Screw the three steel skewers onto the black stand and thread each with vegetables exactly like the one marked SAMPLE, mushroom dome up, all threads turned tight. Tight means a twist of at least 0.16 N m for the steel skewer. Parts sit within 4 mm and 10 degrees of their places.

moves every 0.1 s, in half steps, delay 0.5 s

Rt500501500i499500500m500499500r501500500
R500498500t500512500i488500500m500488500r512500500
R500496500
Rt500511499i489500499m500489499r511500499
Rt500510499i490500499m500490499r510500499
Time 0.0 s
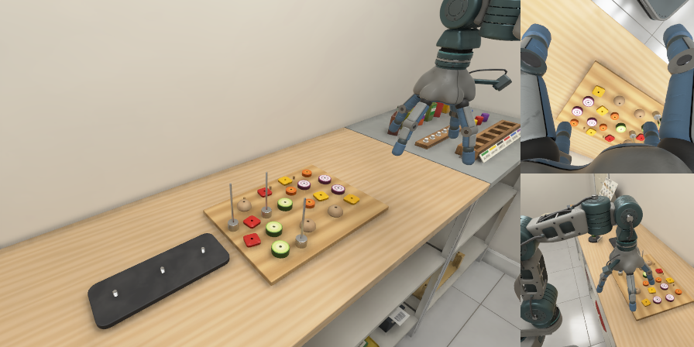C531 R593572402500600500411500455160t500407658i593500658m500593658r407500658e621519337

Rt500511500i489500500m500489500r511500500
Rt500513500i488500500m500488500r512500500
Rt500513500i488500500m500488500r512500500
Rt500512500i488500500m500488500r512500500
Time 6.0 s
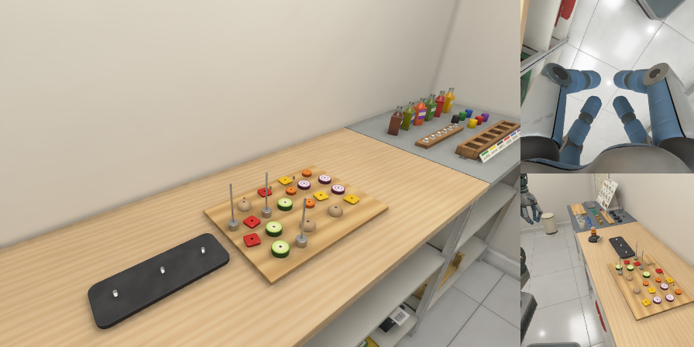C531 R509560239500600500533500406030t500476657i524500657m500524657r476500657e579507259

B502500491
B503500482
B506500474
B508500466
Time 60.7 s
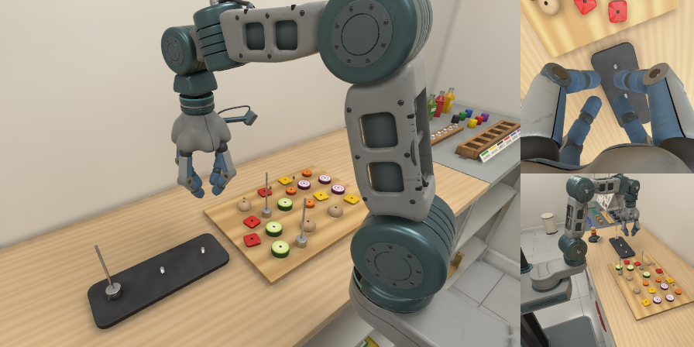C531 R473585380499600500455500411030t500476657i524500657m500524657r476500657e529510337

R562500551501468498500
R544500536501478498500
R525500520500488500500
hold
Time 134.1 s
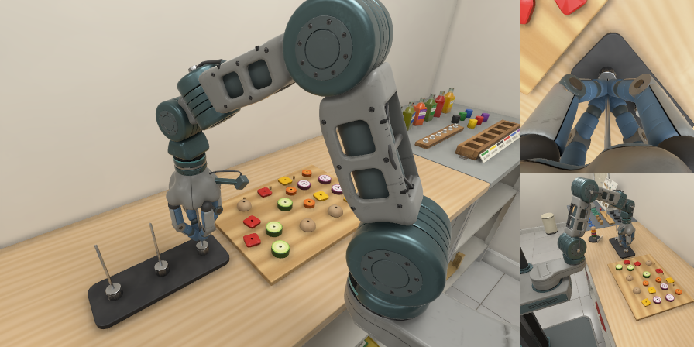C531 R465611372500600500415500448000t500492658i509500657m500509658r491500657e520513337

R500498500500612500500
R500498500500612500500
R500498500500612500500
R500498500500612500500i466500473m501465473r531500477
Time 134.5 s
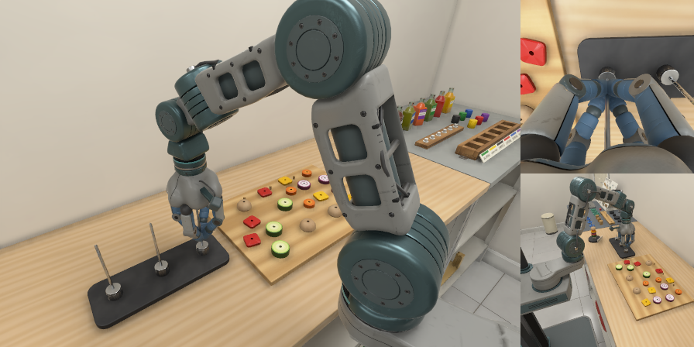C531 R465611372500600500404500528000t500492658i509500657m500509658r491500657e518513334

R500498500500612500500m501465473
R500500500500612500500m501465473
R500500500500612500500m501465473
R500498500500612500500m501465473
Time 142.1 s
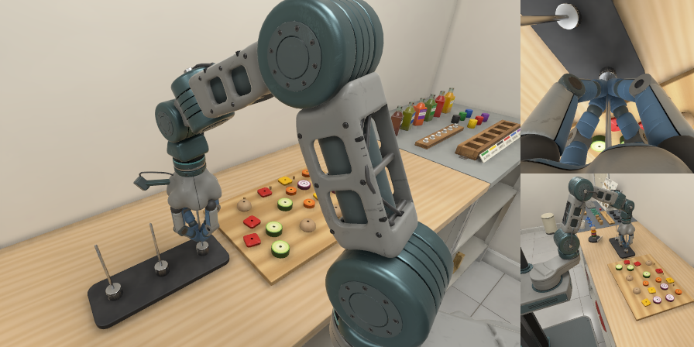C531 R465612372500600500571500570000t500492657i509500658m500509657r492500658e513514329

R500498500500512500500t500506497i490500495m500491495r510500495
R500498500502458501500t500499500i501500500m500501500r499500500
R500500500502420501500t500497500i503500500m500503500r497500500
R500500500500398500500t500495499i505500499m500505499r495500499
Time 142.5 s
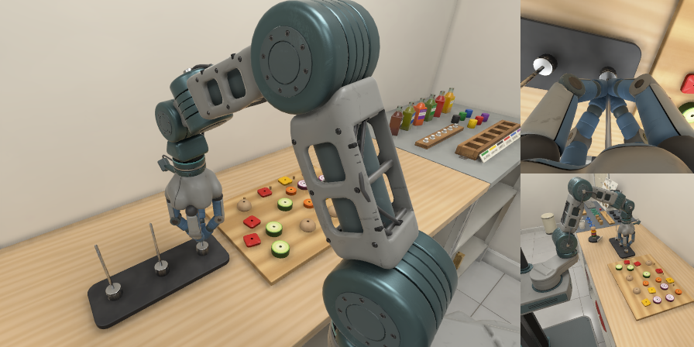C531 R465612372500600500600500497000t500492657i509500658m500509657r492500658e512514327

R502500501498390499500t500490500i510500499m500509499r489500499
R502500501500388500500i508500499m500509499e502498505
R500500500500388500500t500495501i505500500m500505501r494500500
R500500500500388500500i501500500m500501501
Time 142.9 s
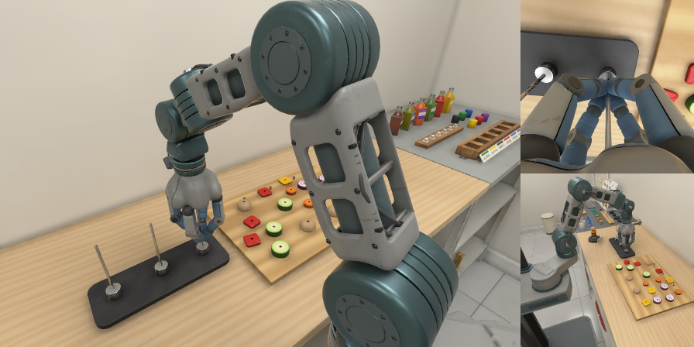C531 R465612372500600500600500500002t500490657i511500658m500511658r490500659e512515327

R502500501500388500500
R500500500500388500500
R498500499500388500500
R500500500498388499500
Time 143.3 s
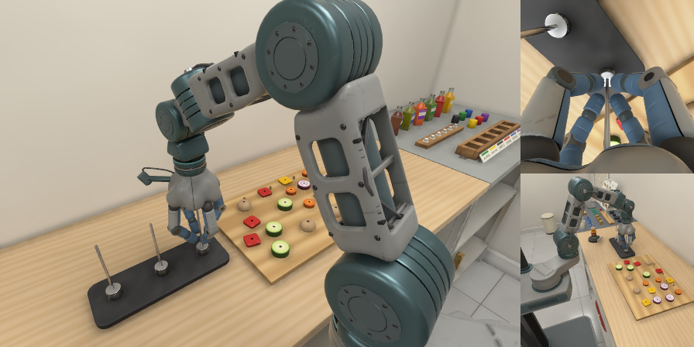C531 R465612372500600500569500573020t500481657i519500657m500520657r481500658e513514328

R502500501498388499500
R500500500500390500500
R500500500500390500500
R500500500500388500500
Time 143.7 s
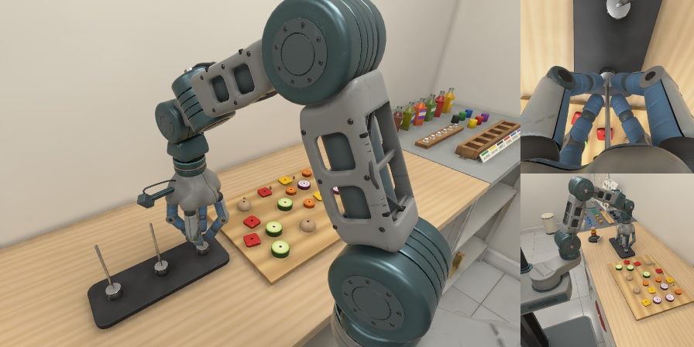C531 R465612372500600501492499600020t500481657i520500657m500520658r480500658e514513330

R500500500500388500500
R500498500500388500500
R500498500500388500500
R502500501500390500500
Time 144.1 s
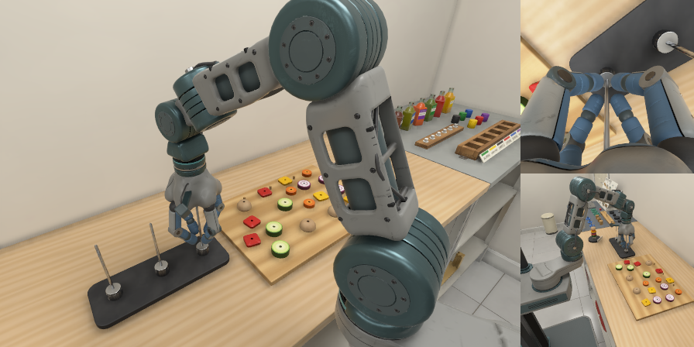C531 R465612372500600500421500561020t500481657i520500657m500519658r480500658e516513333

R502500501500390500500
R500500500500388500500
R500500500500388500500
R500500500500388500500
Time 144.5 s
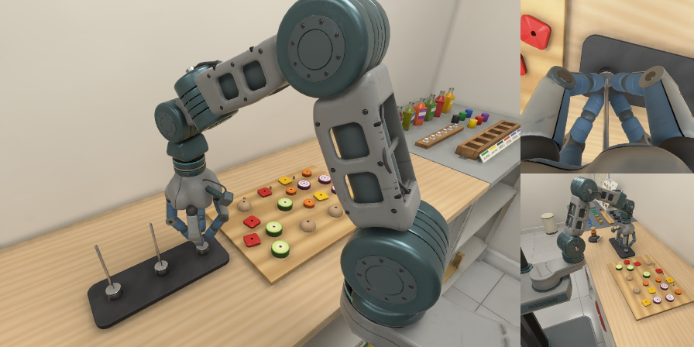C531 R465612372500600500402500482020t500481657i520500657m500519658r480500658e518513336

R500500500500388500500
R500500500500388500500
R500500500500390500500
R500500500500392500500t500505500i495500500m500494500r505500500
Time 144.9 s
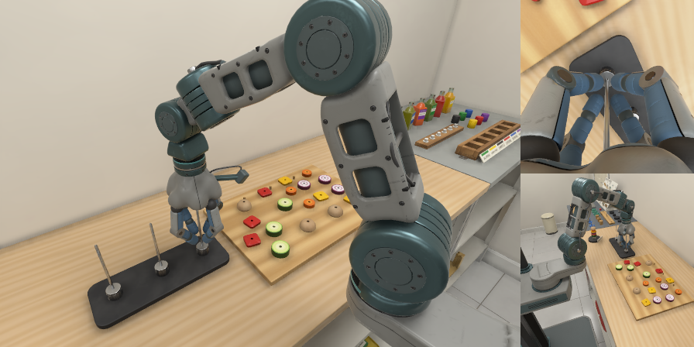C531 R465612372500600500447500415020t500481657i520500657m500519658r480500658e520513338

R500500500500408500500
R500500500500428500500t500505500i495500500m500494500r506500500
R500498500499460502500t500505500i495500500m500494500r506500500
R500498500499486502500t500505500i495500500m500494500r506500500
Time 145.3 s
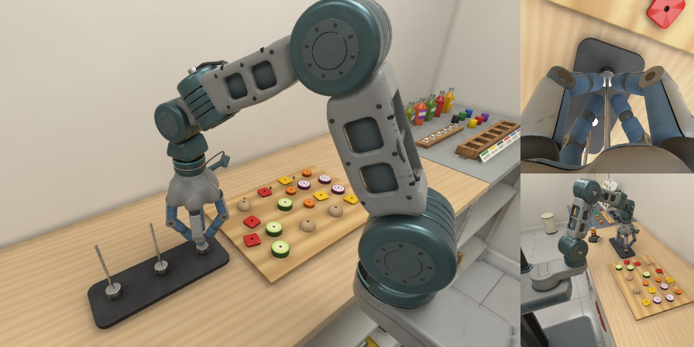C531 R465612372500600500527500404020t500481657i520500657m500519658r480500658e522514341

R500500500t500505500i495500500m500494500r506500500
Rt500506500i494500500m500494499r506500499
R500500500500506500500t500504499i493500499m500496498r507500498
R500500500500526500500t500506496i492500495m500490494r510500494
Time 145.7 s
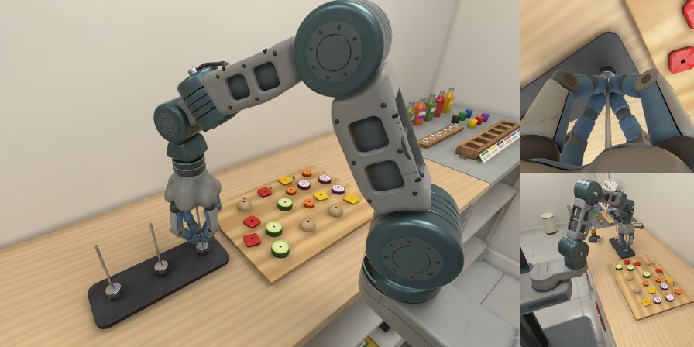C531 R465612372501600500578500437009t500486658i515500657m500514658r485500658e523515342

R500500500500550500500t500514490i480500486m500477485r522500486
R500500500500576500500t500521486i470500477m500467477r530500478
R500498500500594500500t500523484i466500473m500464473r533500475
R500498500500602500500t500522485i467500474
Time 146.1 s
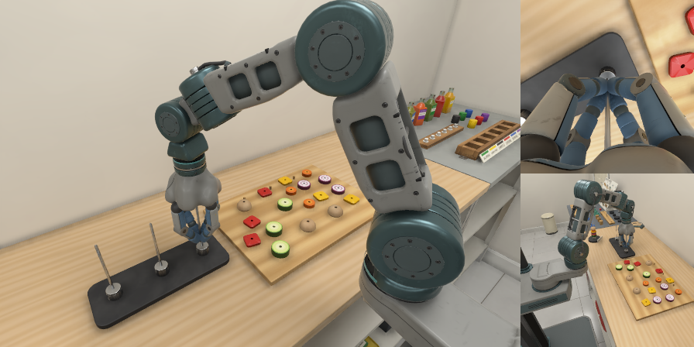C531 R465612372500600500579500439002t500490659i511500659m500511659r488500659e523515343

R500498500500602500500i467500475
R500498500500602500500r532500476
R500498500500602500500
R501498498500602500500e487498483
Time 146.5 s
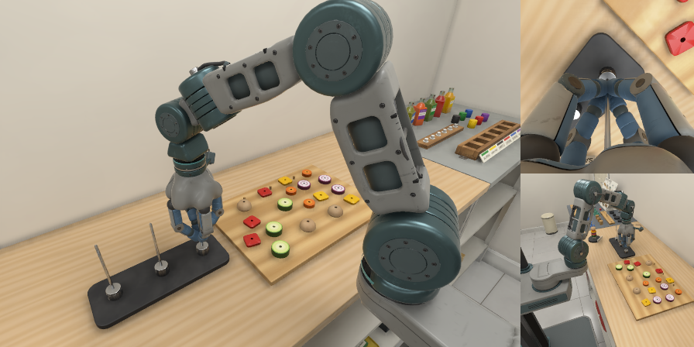C531 R465612372500600500546500411000t500491657i509500657m500509658r492500657e523514342

R501498498500602500500
R501498498501602498500
R500498500498602499500
R501498498498602499500
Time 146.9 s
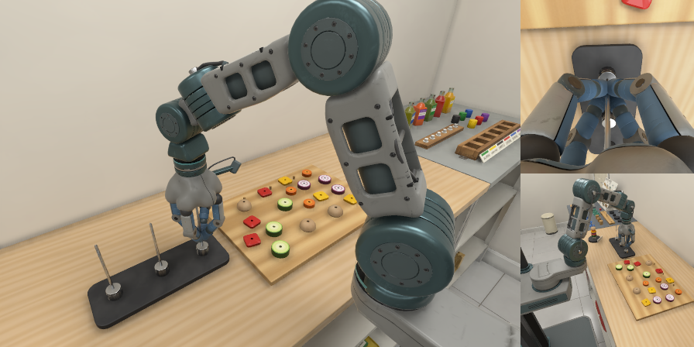C531 R465612372499600500472500404000t500491657i509500657m500509658r492500657e521514340

R501498498500602500500
R501498498500602500500
R501498498500602500500
R501498498500602500500
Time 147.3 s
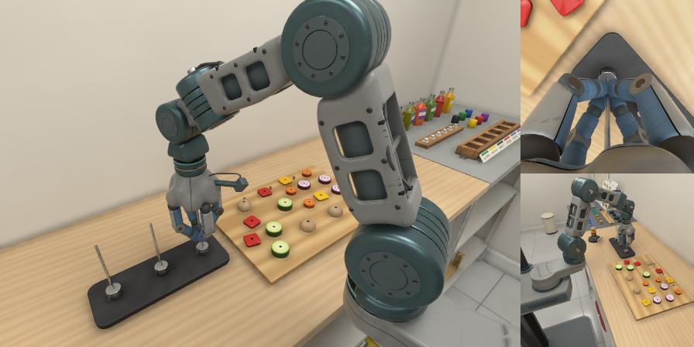C531 R465612372500600500414500450000t500491657i509500657m500508658r492500657e519513337

R499498497500602500500
R499498497500602500500t500521486i467500474m501465473
R498498499498600499500
R500498500498586499500m501465473
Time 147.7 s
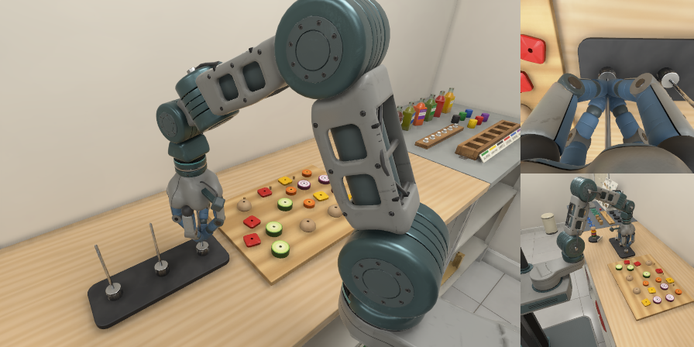C531 R465612372499600500403499523000t500491657i509500657m500509658r492500657e518513335

R500498500500562500500t500516490i474500482m501472481r525500483
R500498500500514500500t500506497i491500495m500490495r509500495
R498498499500466500500t500499500i501500500m500501500r499500500
R498498499500430500500t500497500i503500500m500503500r497500500
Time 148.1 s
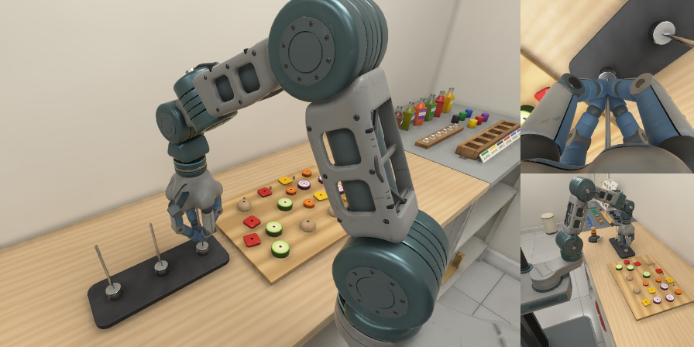C531 R466612372500600500445500584000t500491657i509500657m500509658r492500657e516513332

R501500498500412500500t500495500i505500500m500505500r496500500
R501500498500404500500t500482500i518500500m500518499r483500499
R500500500500404500500m500518499r479500498
R499500502500404500500t500488500m500513499r485500499
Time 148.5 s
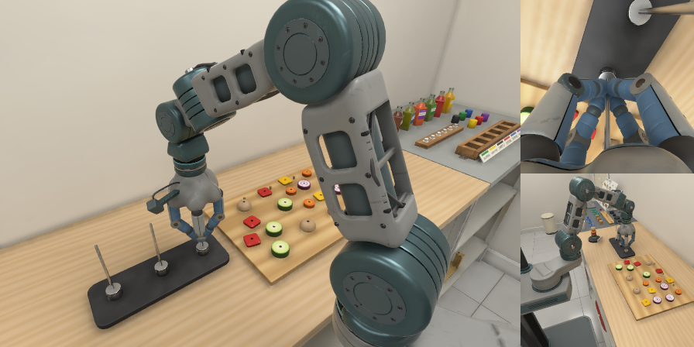C531 R465612372500600500471500596000t500491657i510500657m500509658r491500658e515513331

R501500503500404500500r494500500
R502500501500404500500r500500501
R500500500500404500500
R500500500500404500500r501500500
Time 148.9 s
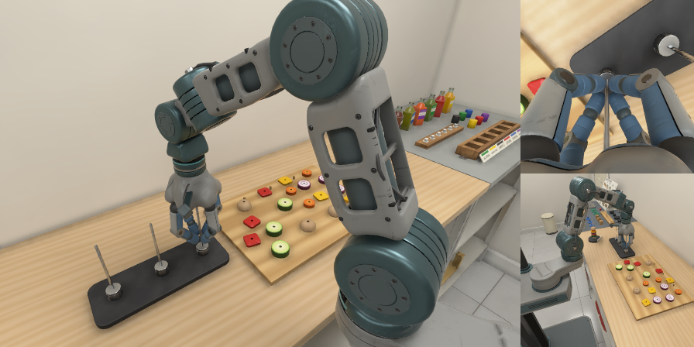C531 R465612371500600500419500559022t500479657i520500657m500520658r481500658e516513333

R500500500500406500500
R500500500500420500500
R500500500499438502500
R504504501500466513500
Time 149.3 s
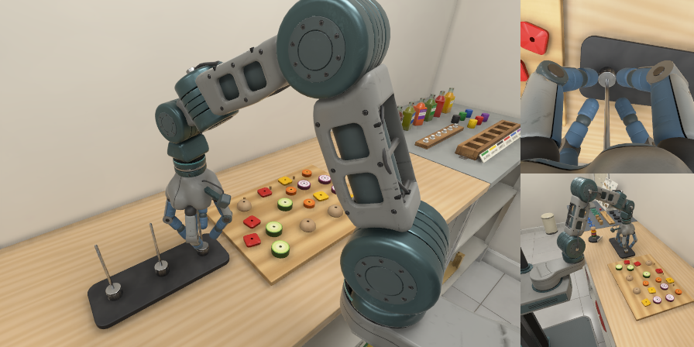C531 R465612372500600500400500491038t500471657i529500657m500528657r471500658e518513335

R506508500500488528500
R508510501499500538500
R506512500496502539500
R506512500496502539500
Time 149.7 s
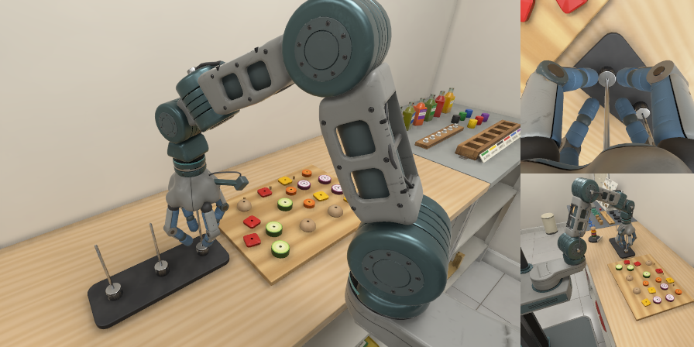C531 R465612372500600500426500433038t500471657i529500657m500529657r471500657e520513338

R506514500497500537500
R504520500497500525500
R502526501498502510500
R500526500
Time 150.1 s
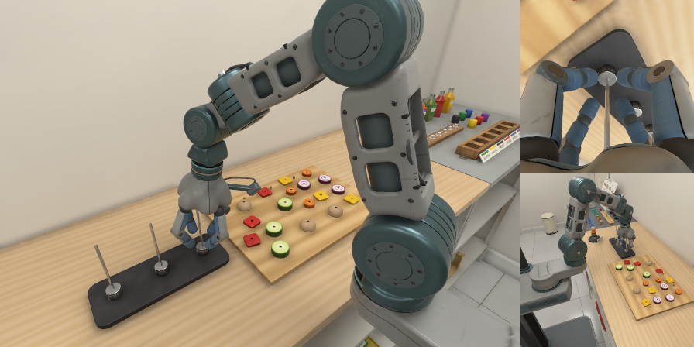C531 R466614372479598499434486426038t500471657i529500657m500529657r471500657e528511339

R501520498
hold
hold
R500504500t500505501i495500501m500494500r506500500
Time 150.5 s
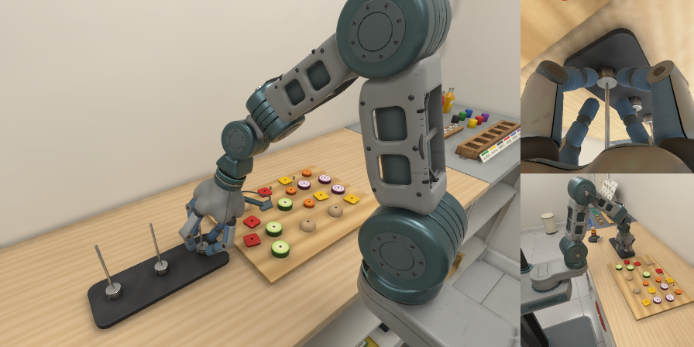C531 R466618372460591498439471426038t500471657i529500657m500529657r471500657e535510342

Rt500511500i489500500m500488500r512500500
Rt500503500i497500500m500496500r504500500
Rt500509496i486500494m500485494r515500494
Rt500516491i475500485m500475485r524500485
Rt500519490i472500483m500472483r527500483
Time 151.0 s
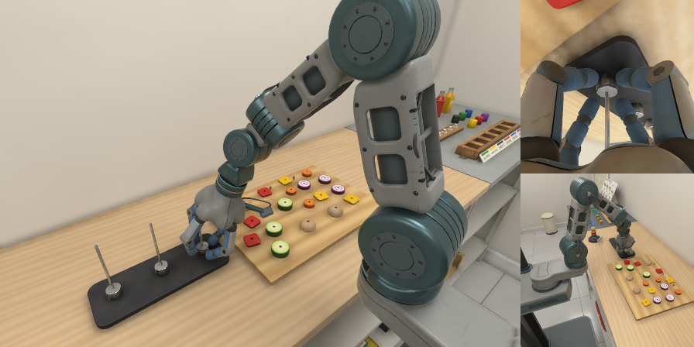C531 R466621372459591498439471426037t500472657i528500657m500529657r471500657e534511343

R501500498500502500500t500515492i476500486m500477486r522500487
R499500497500512500500m500478487r520500488
R499502497500524500500t500517491i473500484m500475485r523500487
R499500497500532500500t500519489i470500481m500473482r526500484
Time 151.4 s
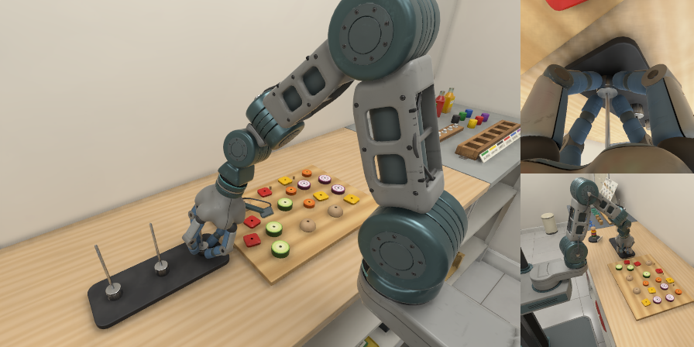C531 R466621372459591498439471427024t500478657i522500657m500521657r479500657e533511343

R499500497500534500500t500520488i469500480m500471481r527500483
R499502497498536499500m501473483r525500484
R497504497498536499500t500518489m501480488r518499489
R497504497499536497500t500519489i468499479m501480488r519499489
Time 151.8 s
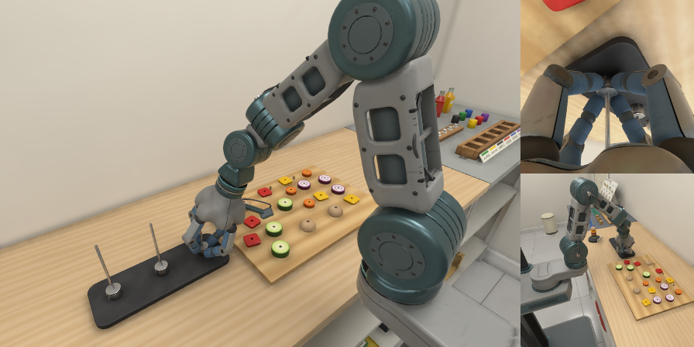C531 R466621372459591499436471429020t500480656i521500656m500519656r482500655e533511343

R497504497499534497500i468499479m501480488r519499489
R497504497498536499500i468499479m502480488r519499489
R496504499498536499500i468498479m502480488r519498488
R496506500498534499500i470498480m502480487r521498487
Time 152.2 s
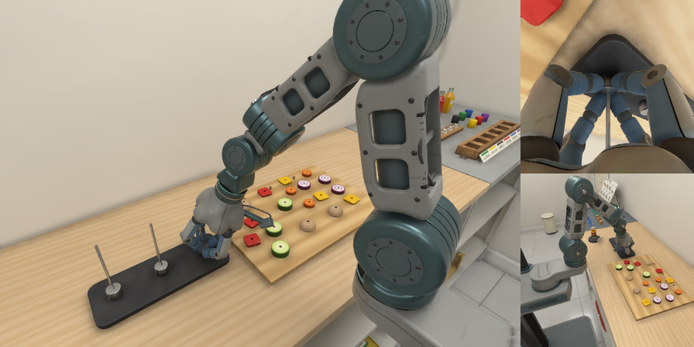C531 R466621372459591509421470446014t500481655i520500656m500514653r487500653e533509337

R495506502500532500500i473498482m502480487r522498486
R497506503500522500500t500517491i474498483m502480487r523498485
Rt500518490i475498484m502480487r524498484
Ri477498485m502480487r525498484
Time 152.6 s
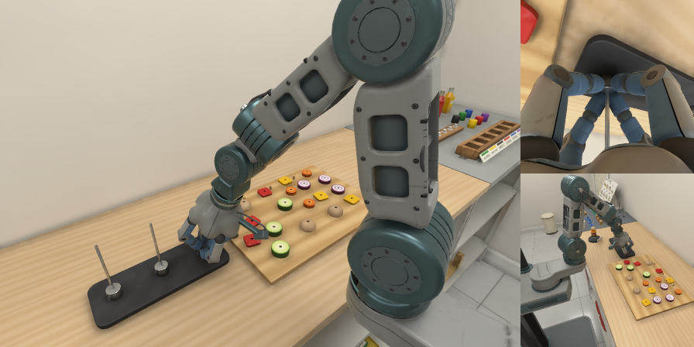C531 R466621371463591519410471467012t500482654i518500655m500513653r486500654e531509332

Ri477497486m502479487r525497484
Rt500514493i483498490m501484490r519498488
Rt500505498i495499498m500495497r507499496
Rt500499500i503500501m500501500r499500500
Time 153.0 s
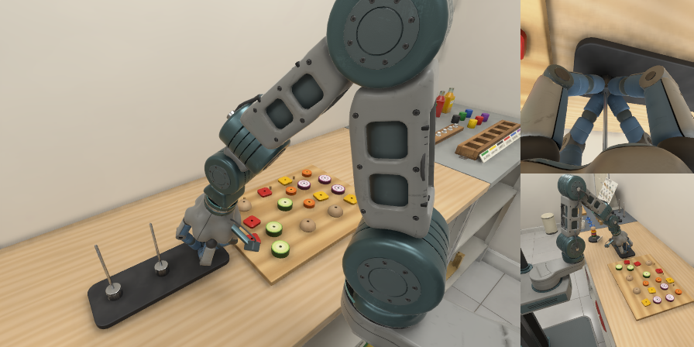C531 R466620370468591526406471485012t500482654i514500653m500513654r484500655e529508327

Rt500497500i505500502m500503500r497500500
Rt500496500i506500502m500505500r495500500
Rm500504500
Rm500504501
Rt500501500i503500502r497500501
R499500504r497500501
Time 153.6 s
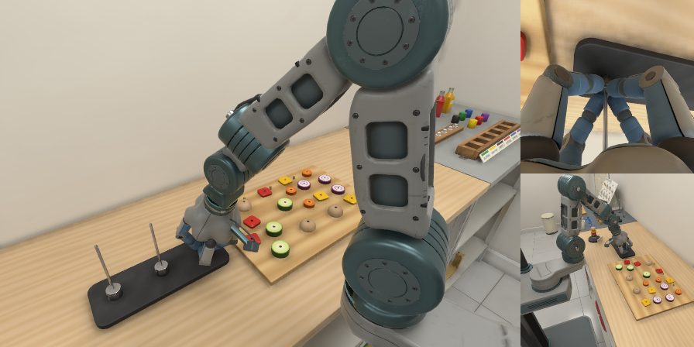C531 R466620370468591525405471486013t500481654i513500651m500514654r484500655e529508327

R499490504r498500501e502498490
R499472504498500499500
R497446503494500493500i499500499r501500500
R499424504488502485500t500499500m500503500r498500500
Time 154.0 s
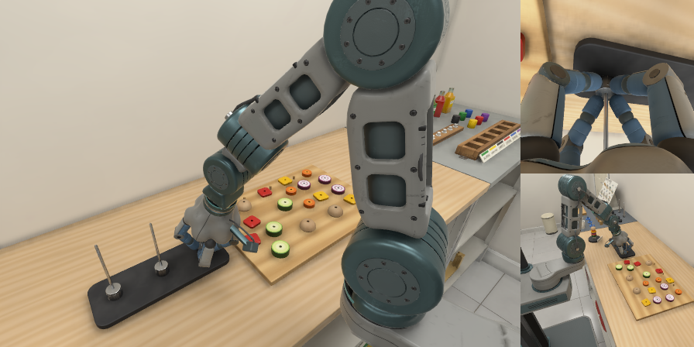C531 R466621371468591526405471486021t500478654i518500653m500517654r480500654e528509327

R497414503481504476500t500496501i503500501m500506501r496500501
R495410502476504472500t500495502i506500503m500507502r495500502
R496410505474504471500t500495503i507500504m500506503r496500502
R500414506476506472500i506500503m500505502r497500501
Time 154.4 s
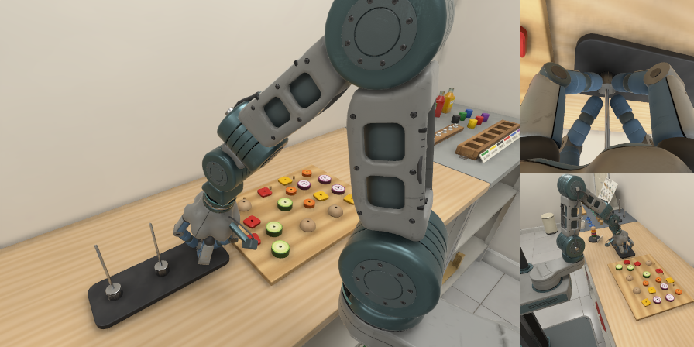C531 R466618371468591525405471486021t500478655i520500654m500519654r478500655e529508326

R513432505482512479500t500498501
R527454501487520484500t500494500i508500501m500507500r493500500
R542472501492528493500t500494500
R549486501497532497500t500495500m500505500
